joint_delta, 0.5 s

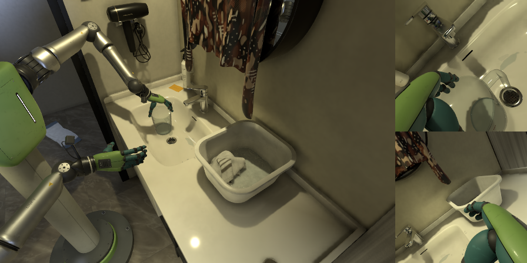R joints 49 41 -75 126 -6 -42 139, 474 51 1044, 17 93 -34, 99 -15 9, 96, tips 15 -23 118, 21 116 118, 4 117 120, -13 116 116, -28 114 95. L joints -55 106 12 108 30 -40 101, 456 500 856, -1 1 -100, -87 -49 0, 96, tips 16 18 121, 22 -115 120, 5 -110 124, -12 -104 123, -28 -99 105. Camera 827 -497 1653, -12 73 -67, 99 14 -2

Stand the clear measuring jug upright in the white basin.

R500500500500500500500499t499501500m500500500r500500500l500500500 L490498502493491510501500t495475503i498539509m500518502r502507501l500499499
